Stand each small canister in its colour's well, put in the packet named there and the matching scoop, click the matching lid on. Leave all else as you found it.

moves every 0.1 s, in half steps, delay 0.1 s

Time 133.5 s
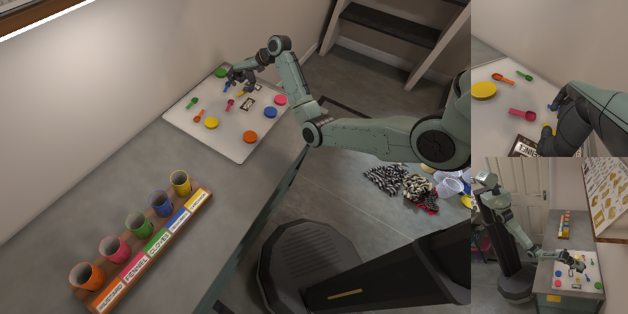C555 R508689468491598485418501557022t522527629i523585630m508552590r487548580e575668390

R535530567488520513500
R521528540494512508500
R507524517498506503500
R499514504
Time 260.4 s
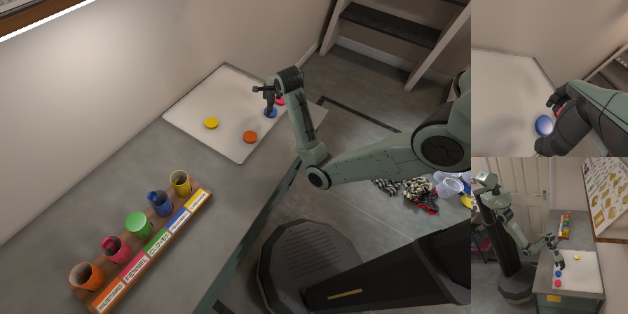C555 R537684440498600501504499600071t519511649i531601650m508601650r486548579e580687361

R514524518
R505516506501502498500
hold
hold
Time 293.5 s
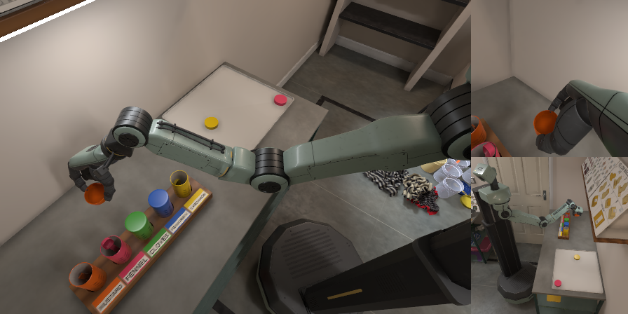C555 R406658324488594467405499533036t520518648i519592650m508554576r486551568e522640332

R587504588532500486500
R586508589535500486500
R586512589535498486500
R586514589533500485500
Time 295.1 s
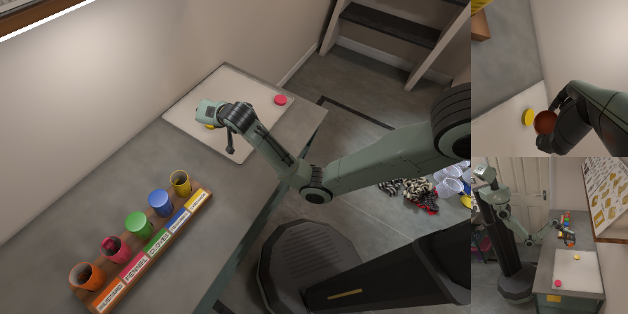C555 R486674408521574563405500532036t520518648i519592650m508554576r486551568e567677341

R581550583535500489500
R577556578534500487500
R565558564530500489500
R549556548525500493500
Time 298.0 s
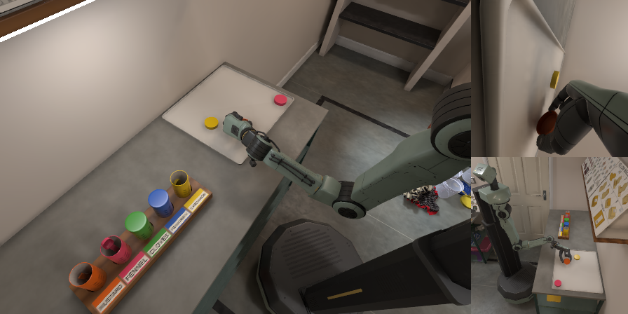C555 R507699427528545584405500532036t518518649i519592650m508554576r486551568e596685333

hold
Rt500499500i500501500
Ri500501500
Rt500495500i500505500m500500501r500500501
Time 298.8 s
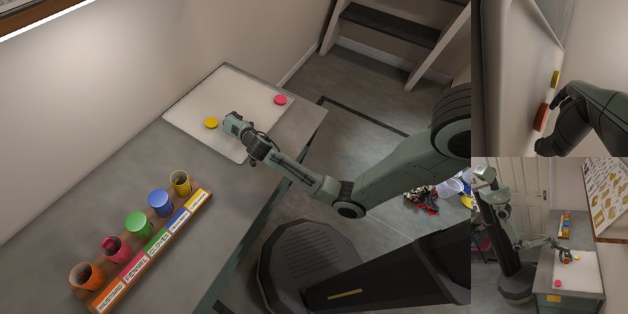C555 R507699427528546584405500532048t519510649i520602650m508552583r486550573e596685333

Rr500499505
Rm500501503r500499504
hold
hold
R500480500
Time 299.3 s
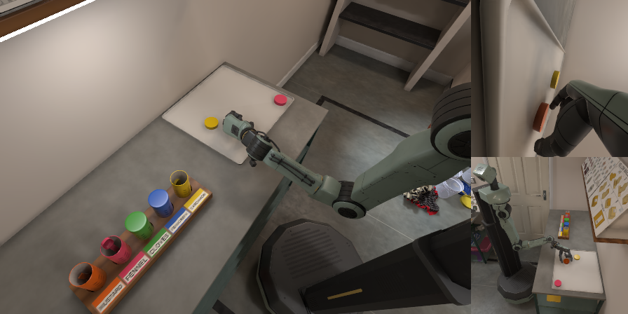C555 R507699427528546584405500532049t519509649i519602650m508553589r487548579e596685333

R500462500
R500454500
R500458500
R500474500
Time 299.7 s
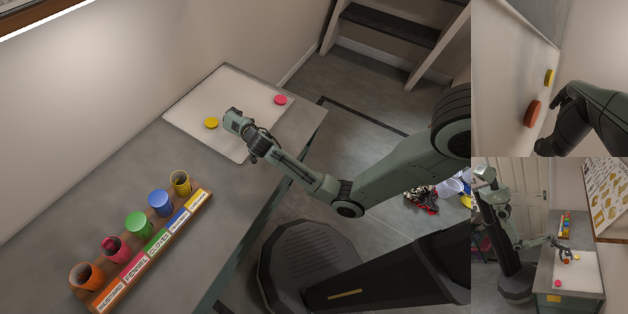C555 R507693427528546584405500532049t519509649i519602650m508553590r487548579e595685334

hold
R500500500
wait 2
Rt500498501i501504501m500500505
Rt500491501i505511501m499506526
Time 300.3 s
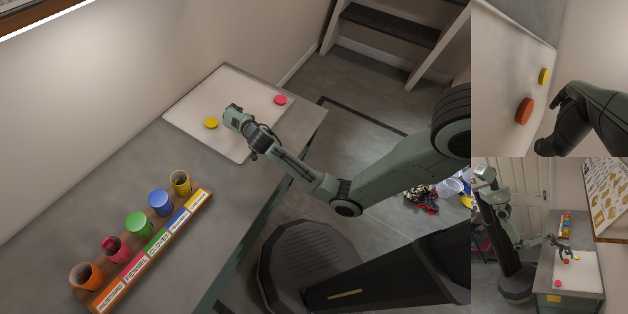C555 R507689427528546584405500532049t519509649i519602650m508553590r487548579e594685334

Rt500484500i508517500m498533551
Rt500482498i508516499m497563550
Rt500487498i507510499m500558530
Ri504505499m503536506
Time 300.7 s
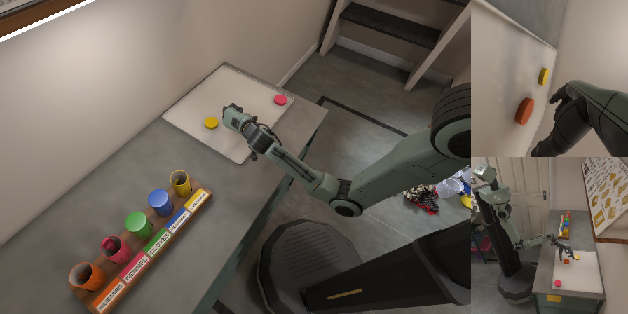C555 R507689427528546584405500532090t519493649i527621650m505585643r487548579e594685334

Rm503517500
hold
R500500500498500499500t500501500i500498500m501496500
R498498499490500503500t500505501i500494501m500489500
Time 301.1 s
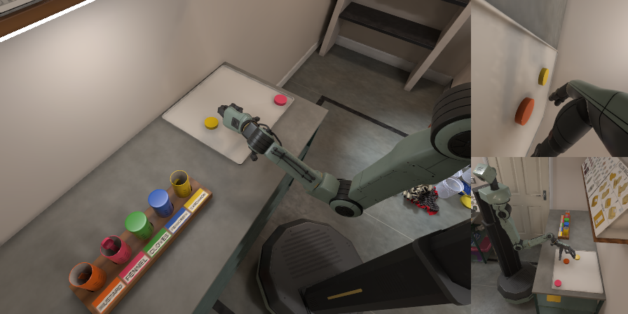C555 R507689427528546584405500532115t519487647i531625649m508625650r487548579e594685334

R498496499480500508500t500508501i500492500m500488500
R500494503463502513500t500510501i500491500m500490500
R501490506451502516500t500510500i500490500m500490500
R500490507444500519500t500510500i500490500m500495500
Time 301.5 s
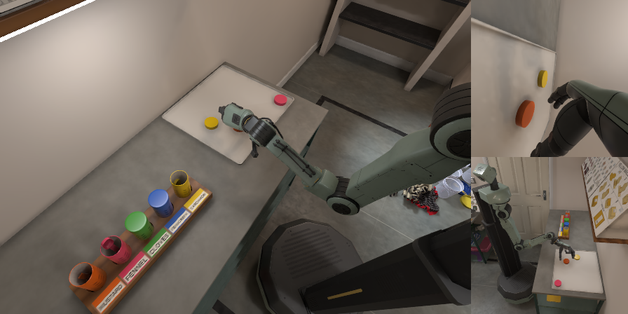C555 R507690427526560576405500533099t519496649i531615650m508611650r487548579e591684337

R501492508442502519500t500510500i500490500m500495500
R503492510442502519500t500505500i500495500m500495500
R503494510440502521500t500504500i500496500m500496500
R505494511442502522500t501500500i500499500m500499500
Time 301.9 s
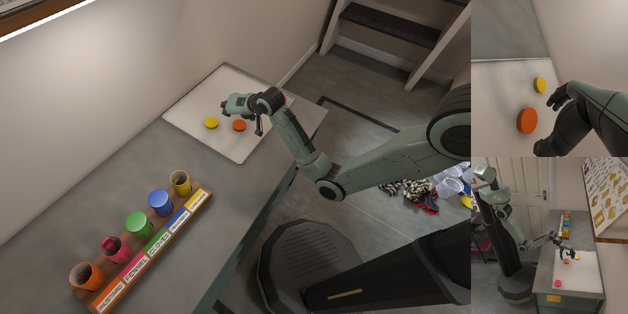C555 R507689427515589543406500533077t519507649i531604650m508603650r487548579e583681348

R505496511446502520500t500504500i500497500m500498500r500500499
R503498507458502514500t500501500i500499500m500499500r500500501
R500500503471502509500t500501500r500500501
R499500502486500505500t500501500
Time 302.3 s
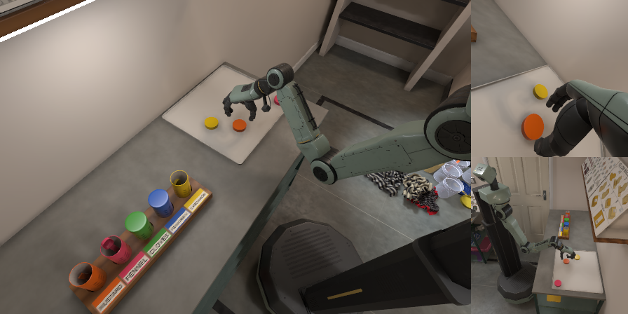C555 R507689427502600506406500534072t519510649i531601650m508601650r487548579e581677361

hold
hold
R500500500
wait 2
R500502500
hold
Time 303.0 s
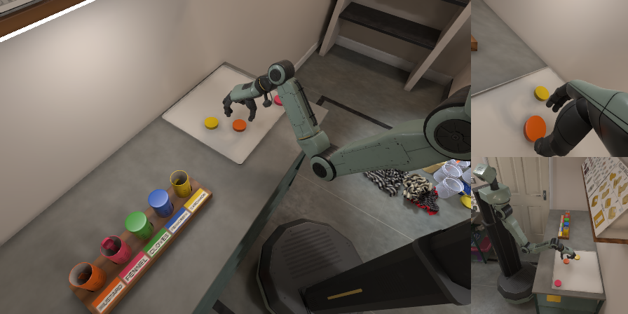C555 R507689426500600500406500534071t520511649i531601650m508601650r487548580e581676362

hold
hold
R500510497
R502520494500502500500
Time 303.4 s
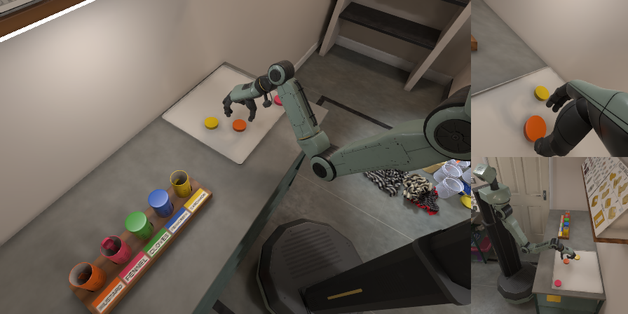C555 R507689426500600500406500534071t519511649i531601650m508601650r487548580e581676362

R503532492
R502538494
R501538498
R500532500
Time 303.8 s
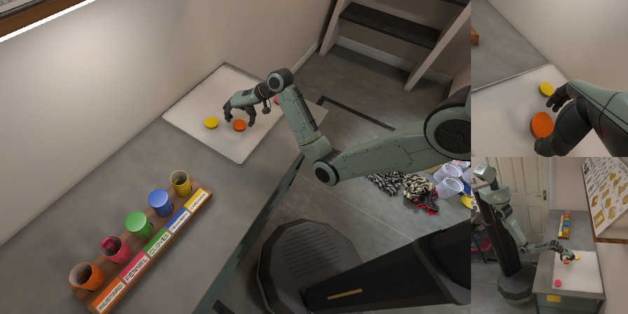C555 R507697425500600500406500535071t519511649i531601650m508601650r487548580e583678359

R500520500
R500512500
hold
hold
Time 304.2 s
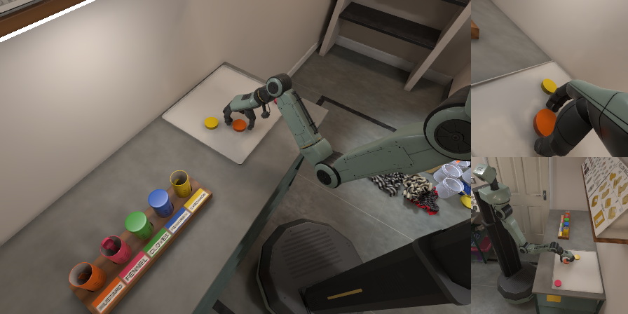C555 R507701425500600500406500535071t519511649i531601650m508601650r486548580e585679357

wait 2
Rt500502500i500498500m500498500
Rt500505500i500495500m500495500
Ri500495500m500495500
Rt500505500i500495500m500495500
Rt500504500i500495500m500495500
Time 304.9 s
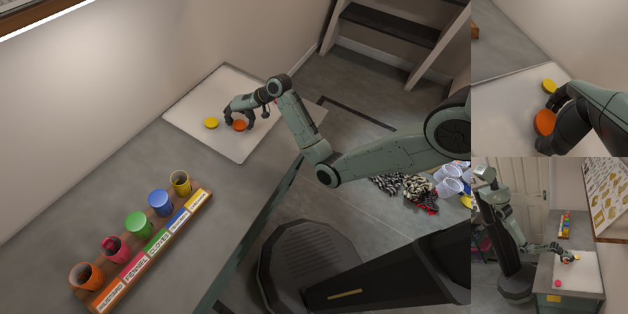C555 R507701425500600500406500535063t520514649i531597650m508597650r486548580e585679357

Rt500504500i500495500m500495500
Rt500504500i500495500m500495500
Rt500499500i500495500m500501500
Rt500509499i500497500m500496499r500500499
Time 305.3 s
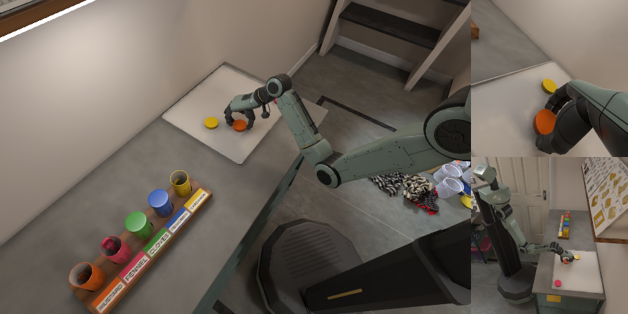C555 R507701425500600500406500535056t520517649i531592650m508592650r487548580e585679357

Rt502527495i499490498m500488496r500500497
Rt504543489i498482496m499480494r500500496
Rt504545487i498478495m499478493r500500496
R501498498t504546486i498476494m499476492r500500496
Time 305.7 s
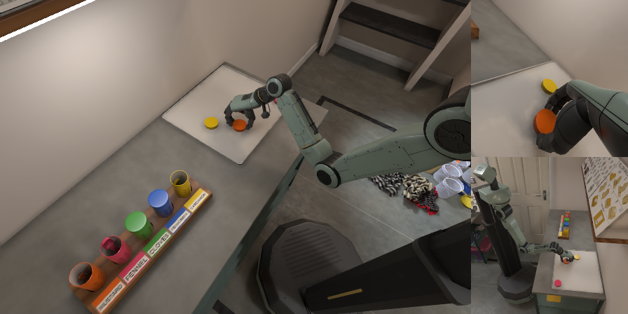C555 R507701425500600500406500535052t520520648i531591650m508591649r487548577e585679357

R498484496r500500497
R493468490m500477493r500500497
R477450471500498500500r500501497
R459436448
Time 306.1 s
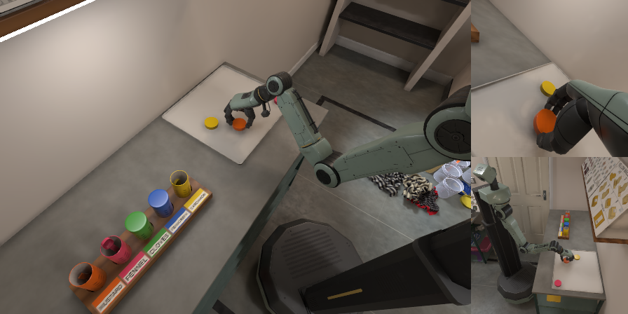C555 R506697424500600500406500535051t519520649i532590650m507590649r487549573e584679358

R446434429500496503500r500501497
R439440417500494503500
R436446412500494503500r500501497
R432450409500496503500
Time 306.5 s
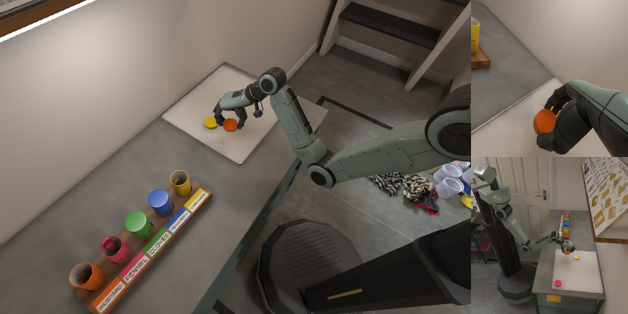C555 R495683409498600501405498532051t519520649i532590650m508590650r486550569e577677356

R431456408499496504500
R431460408499494504500
R430464405499494504500
R430466405499496504500
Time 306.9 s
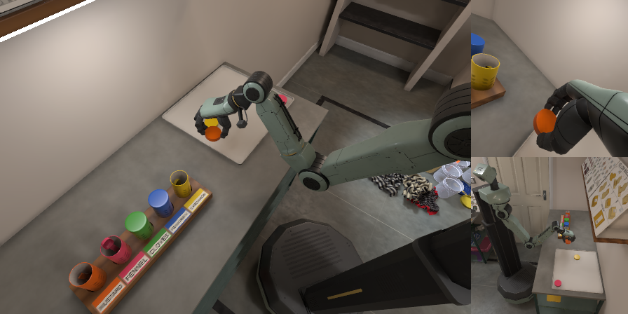C555 R480673389496600502404495529051t519520649i532590650m508591650r486551567e567675351

R429468404501496506500
R429470404502494504500
R429470404500494503500
R429470407499496504500t506546485i496477494r500501500
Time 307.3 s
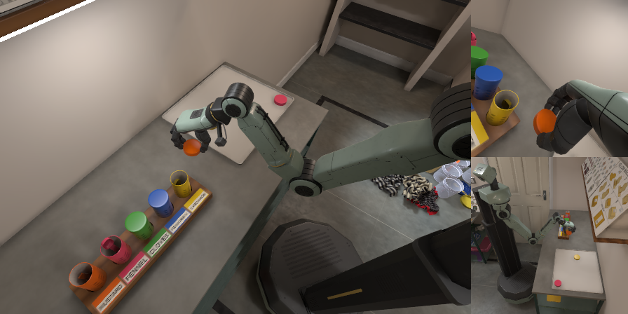C555 R464666368493600502404493525051t519520649i532590650m508590650r486551567e557671344

R430472405501496506500
R429474404501494506500
R429474404501494506500
R429476404501496506500
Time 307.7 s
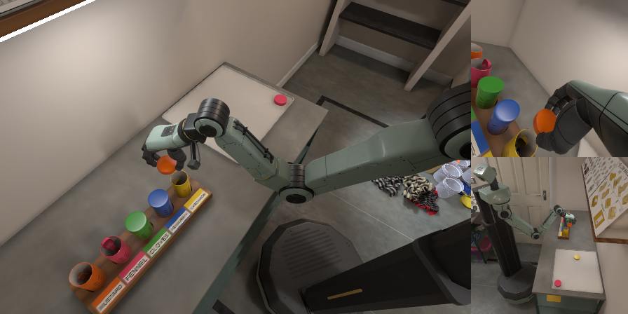C555 R448660346491600503403490522051t521520649i530590650m507590650r486551567e545665335

R429478404499496504500
R427478403499494504500
R427480403500494507500
R429486404500496507500
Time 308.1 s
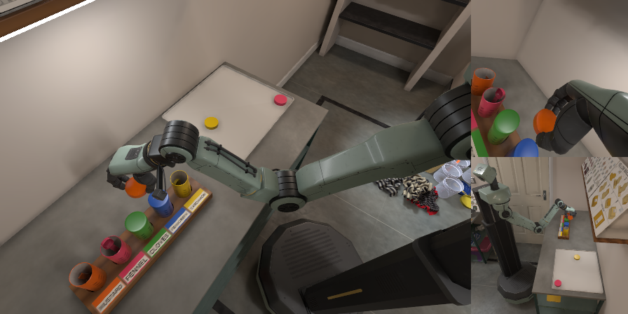C555 R431655325488599503402488518051t521520649i530590650m507590650r486551567e535656325

R429492404501496506500t503546485
R427496403501496506500
R429502404500496507500
R434510410500494507500
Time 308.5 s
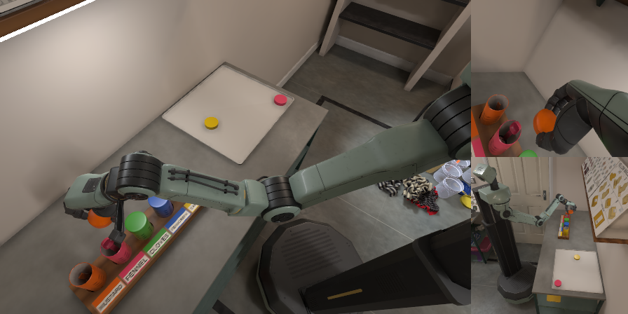C555 R415653303486599503402485515051t521520649i530590650m507590650r486551567e526644313

R447520430
R462526453499498504500
R479528475499498504500
R491524491
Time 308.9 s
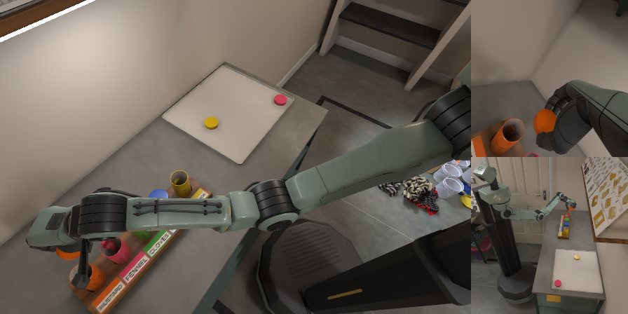C555 R403657286483599503402483512051t520520649i530590650m507590650r486551567e521634305

R497516500
hold
hold
hold
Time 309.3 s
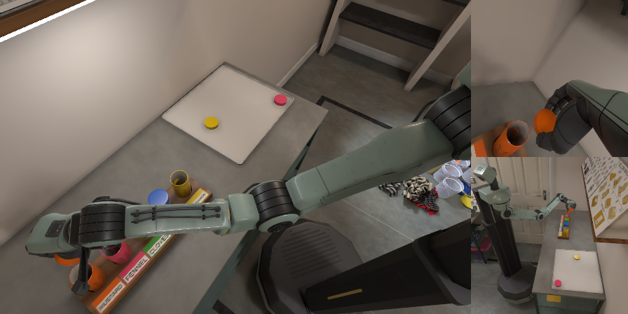C555 R401660285482598503402482512051t520520649i530590650m507590650r486551567e521634305

Rt502546485
hold
R502498501
hold
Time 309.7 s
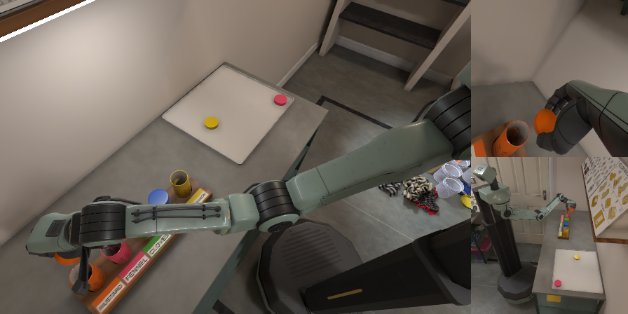C555 R401660285482598503402482512051t519520649i530590650m507591650r486551567e522635305

hold
hold
R506504492497500500500
R516510482
R524514470497500500500
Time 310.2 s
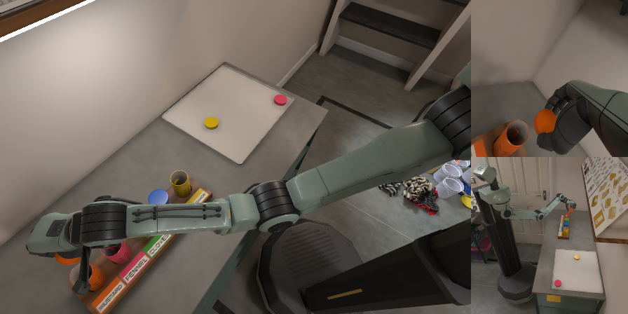C555 R402660285482598502402482512051t519520649i530590650m507591650r486551567e522635305

R530520462494500501500
R527522466494500501500
R522524474496500499500
R509522487
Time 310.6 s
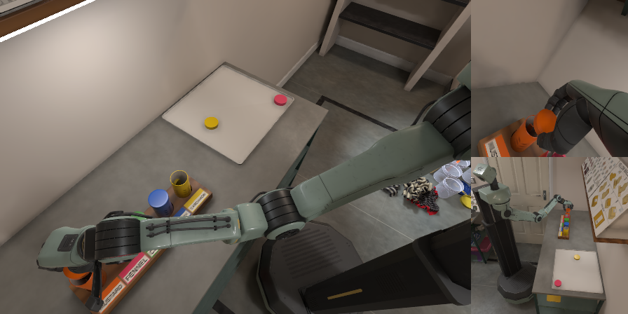C555 R408665277481598498403481513051t519520649i530590650m507591650r486551567e527641302

R501520496
R494512498
R490508500
R490506500
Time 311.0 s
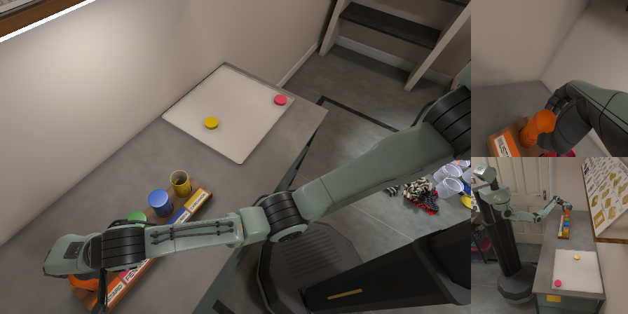C555 R408669275481598497402482513051t519520649i530590650m507591650r486551567e528643302

R496508499
R496506499
R491504499
R488502499
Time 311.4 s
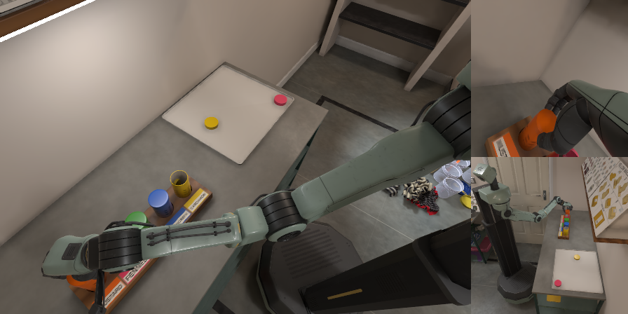C555 R407670275481598497402482513051t519520649i530590650m507591650r486551567e527641302

R488502499500500497500
R490502497501500488500t505546486
R491502499504500481500
R496504499504500478500
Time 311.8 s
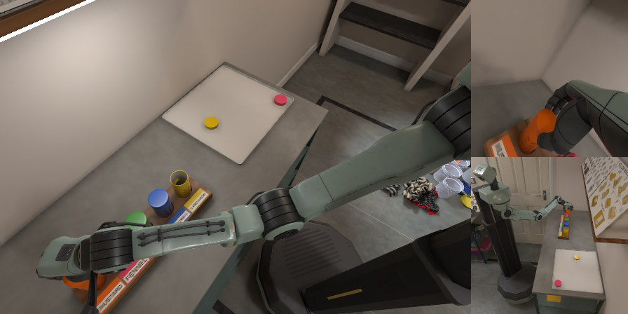C555 R404671274486599498402486513051t519520649i530590650m507591650r486551567e523636301

R498506499502500480500
R502510501
R506512502
R506520502500500500500
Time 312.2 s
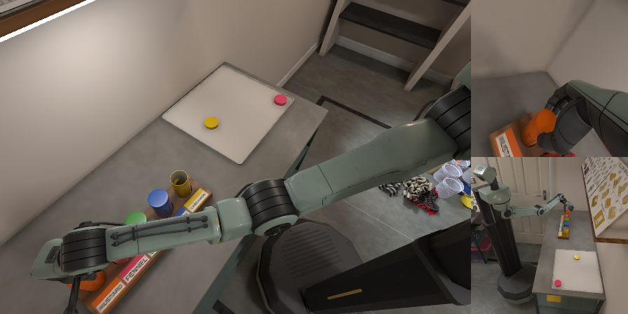C555 R404673275499600500401499513051t519520649i530590650m507591650r486551567e517624300

R503524500
R502530501501500498500
R502534501
R502526501
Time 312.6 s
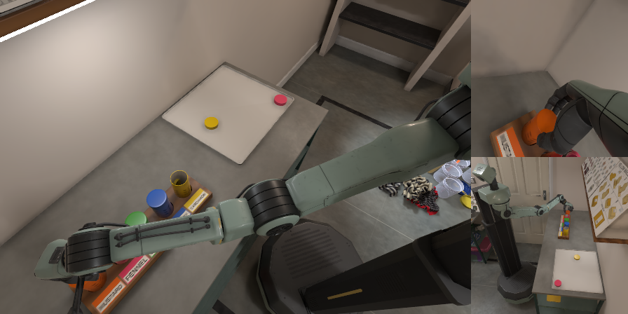C555 R405674275498600500401498512051t519520649i530590650m507591650r486551567e518624300

R503514502
R503502502
R502494501
R502492501
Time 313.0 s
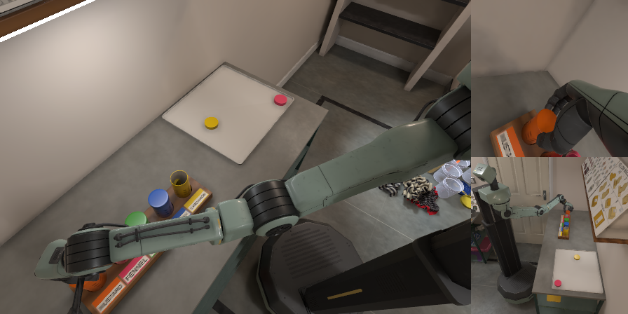C555 R405674275499600500401499512051t519520649i530590649m507590649r486551567e518625300

hold
hold
hold
Rt503536491i499483497m500482495
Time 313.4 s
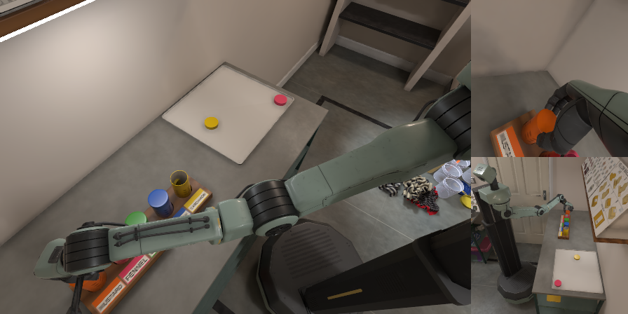C555 R405674275499600500401499512051t519520649i530590649m507590650r486551567e518625300

Rt501512498i500494499m500494498
Rt500499500i499500500m500500501
Ri499501500m500501500
hold
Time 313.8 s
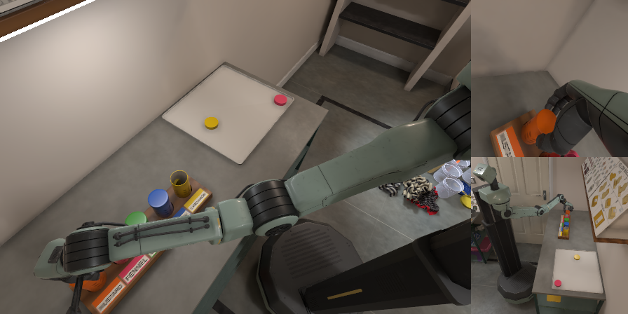C555 R405674275499600500401499513055t519517649i531591650m507592650r486551567e518625300

Rt500501500i500501500m500501500
Rt500499500i500503500m500503500
Rt500494500i500507500m500507500r500499503
Rt500493500i500510500m501509500r500497507
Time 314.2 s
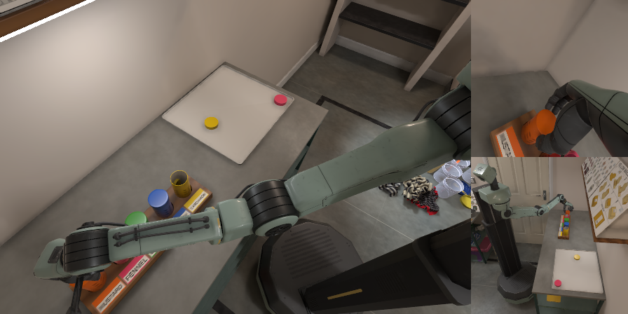C555 R405673275499600500401499512059t519516649i531593650m507594650r486551568e518625300

Rt500497500i500506500m501505500r500497508
Ri500501500m501501500r500499507
Rt500502500i500498500m500498500r500500505
hold
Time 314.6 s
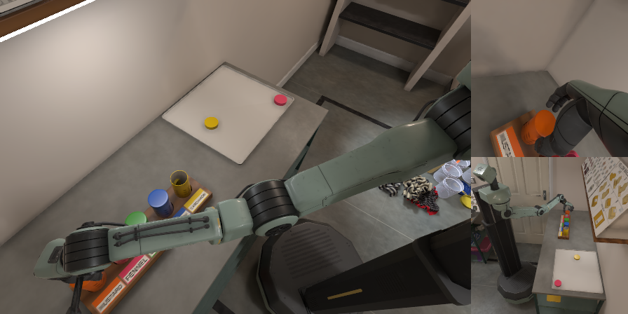C555 R405673275499600500401499512070t519512649i531600650m508601650r487548577e518625300

Rr500500502
hold
R500498500t500498500i500502500m500502500
R502482501
R505462504
R512446514499498502500
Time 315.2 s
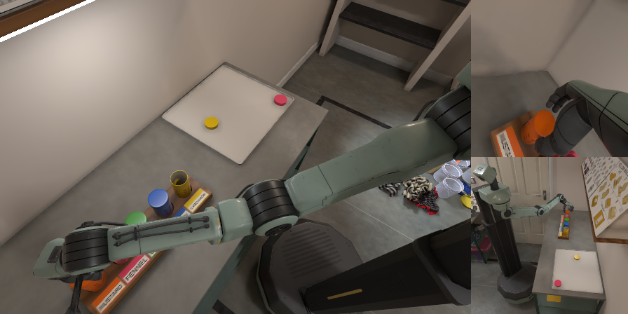C555 R405672275499600500401499512070t519511649i531601650m508601650r487549580e518625300

R522442528499498504500
R532454541499498504500
R541470549500496503500
R542480555500496503500
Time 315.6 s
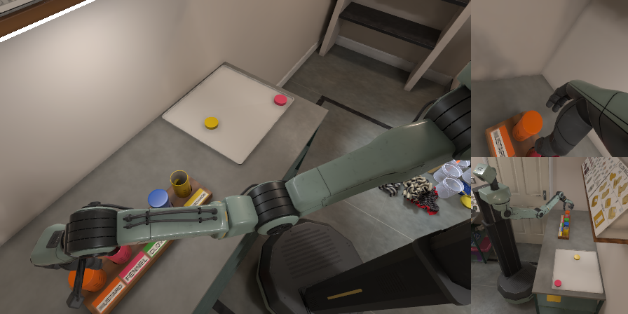C555 R409661280496600500401496511071t519511649i531601650m508601650r486549580e521632303

R545484560498498503500
R554488569499498504500
R561490576499496504500
R570494588499496504500
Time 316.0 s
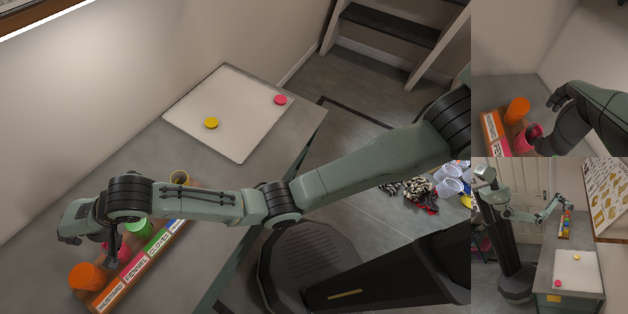C555 R420657293492600499401492509071t519511649i531601650m508601650r486549580e528646311

R577500598502496504500
R581504603502496504500
R579506602502496504500
R579508602504496505500
